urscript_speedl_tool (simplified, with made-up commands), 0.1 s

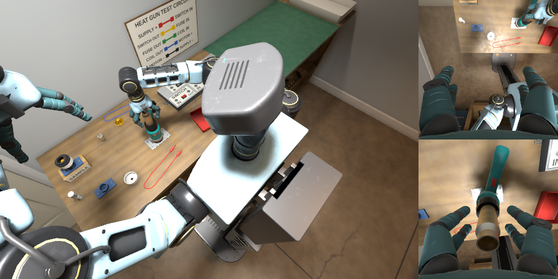R -280 698 507, 1 100 0, 80 -1 60, 61, tips 19 -38 131, 19 39 131, -19 39 131, -19 -39 131. L -324 328 208, 0 100 0, 70 0 72, 112, tips 19 66 131, 19 -66 131, -19 -66 131, -19 66 131. Base. Camera 887, -1 87 49, 100 1 0

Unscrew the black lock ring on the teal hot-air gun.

right: speedl(in_tool([0.001, 0.001, 0.059, 0.00, 0.00, 0.00]), a=5)
right: rq_move(130)
right: set_thumb([0.000, 0.018, 0.000])
right: set_index([0.000, -0.018, 0.000])
right: set_middle([0.000, -0.018, 0.000])
right: set_ring([0.000, 0.018, 0.000])
left: speedl(in_tool([0.000, 0.000, 0.000, 0.00, 0.00, 0.00]), a=5)
left: rq_move(0)
left: set_thumb([0.000, 0.000, 0.000])
left: set_index([0.000, 0.000, 0.000])
left: set_middle([0.000, 0.000, 0.000])
left: set_ring([0.000, 0.000, 0.000])
set_base([0.000, 0.000, 0.00])
